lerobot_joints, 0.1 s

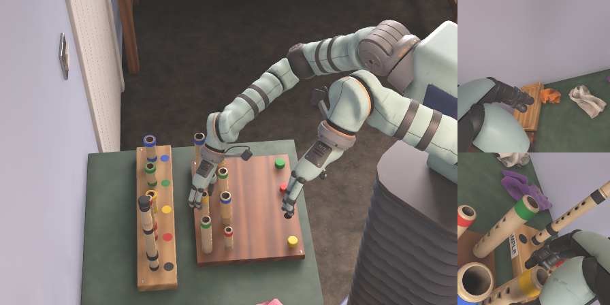R joints -8 50 1 94 71 -52 3, 394 -467 103, 7 1 -100, 99 14 7, 40, tips 12 13 105, 20 66 105, 6 66 105. L joints 122 23 -75 63 119 -107 100, 504 -79 596, 0 0 -100, -100 0 0, 81, tips 13 10 103, 18 -89 104, 3 -90 105. Torso joints 409. Base. Camera 1174 381 1668, -46 -45 -77, -69 73 -1
{"right_j1.pos": -7.6, "right_j2.pos": 50.4, "right_j3.pos": 0.6, "right_j4.pos": 93.9, "right_j5.pos": 71.5, "right_j6.pos": -52.1, "right_j7.pos": 2.6, "right_grip.pos": 50, "right_thumb_x.pos": 12.4, "right_thumb_y.pos": 13.2, "right_thumb_z.pos": 104.7, "right_index_x.pos": 19.7, "right_index_y.pos": 66.0, "right_index_z.pos": 105.5, "right_middle_x.pos": 5.7, "right_middle_y.pos": 66.3, "right_middle_z.pos": 105.3, "left_j1.pos": 121.8, "left_j2.pos": 23.1, "left_j3.pos": -74.7, "left_j4.pos": 62.6, "left_j5.pos": 118.9, "left_j6.pos": -107.3, "left_j7.pos": 100.2, "left_grip.pos": 100, "left_thumb_x.pos": 12.7, "left_thumb_y.pos": 10.3, "left_thumb_z.pos": 103.3, "left_index_x.pos": 17.8, "left_index_y.pos": -89.0, "left_index_z.pos": 104.3, "left_middle_x.pos": 3.4, "left_middle_y.pos": -89.5, "left_middle_z.pos": 105.2, "t1.pos": 409.5, "forward.pos": 0.0, "left.pos": 0.0, "turn_left.pos": 0.0}

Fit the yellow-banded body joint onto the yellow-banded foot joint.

{"right_j1.pos": -6.5, "right_j2.pos": 46.4, "right_j3.pos": -0.7, "right_j4.pos": 88.3, "right_j5.pos": 70.0, "right_j6.pos": -48.4, "right_j7.pos": -3.5, "right_grip.pos": 40, "right_thumb_x.pos": 12.4, "right_thumb_y.pos": 17.2, "right_thumb_z.pos": 104.7, "right_index_x.pos": 19.7, "right_index_y.pos": 60.8, "right_index_z.pos": 105.5, "right_middle_x.pos": 5.7, "right_middle_y.pos": 61.2, "right_middle_z.pos": 105.3, "left_j1.pos": 121.7, "left_j2.pos": 23.2, "left_j3.pos": -74.7, "left_j4.pos": 62.8, "left_j5.pos": 118.9, "left_j6.pos": -107.2, "left_j7.pos": 100.3, "left_grip.pos": 100, "left_thumb_x.pos": 12.7, "left_thumb_y.pos": 10.3, "left_thumb_z.pos": 103.3, "left_index_x.pos": 17.8, "left_index_y.pos": -89.0, "left_index_z.pos": 104.3, "left_middle_x.pos": 3.4, "left_middle_y.pos": -89.5, "left_middle_z.pos": 105.2, "t1.pos": 410.3, "forward.pos": 0.1, "left.pos": -0.1, "turn_left.pos": 0.0}
